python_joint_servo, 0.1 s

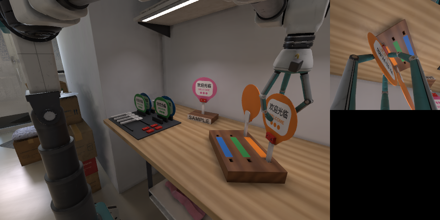R joints 94 75 -97 83 94 -82 -68, 538 -605 1025, 7 7 -100, 25 96 8, 20, tips 0 -17 199, 14 8 199, -13 8 199. Torso joints 452. Base. Camera -15 -716 1209, 61 73 -31, 75 -66 -4
arm.servo_j([1.632, 1.310, -1.693, 1.442, 1.648, -1.427, -1.189])
arm.gripper.move(0.020)
arm.move_thumb(0.000, -0.017, 0.199)
arm.move_index(0.014, 0.008, 0.199)
arm.move_middle(-0.013, 0.008, 0.199)
torso.move(0.452)
base.move(0.000, 0.000, 0.000)

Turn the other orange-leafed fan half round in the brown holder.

arm.servo_j([1.657, 1.261, -1.707, 1.427, 1.599, -1.512, -1.143])
arm.gripper.move(0.013)
arm.move_thumb(0.000, -0.016, 0.199)
arm.move_index(0.012, 0.007, 0.199)
arm.move_middle(-0.012, 0.008, 0.199)
